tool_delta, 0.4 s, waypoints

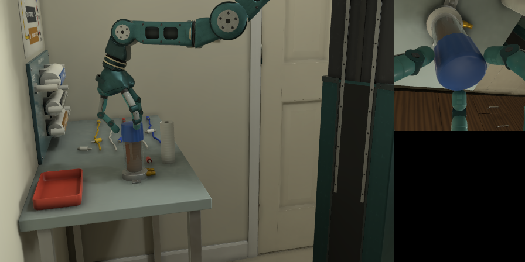R -189 286 1131, 27 96 2, 96 -27 6, 62, tips 0 -40 152, 34 20 152, -34 20 152. Base. Camera 440, -1 27 96, 100 2 0

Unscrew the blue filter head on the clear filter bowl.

R500495519501500500506t500498501i503502501m497502501 B500500500
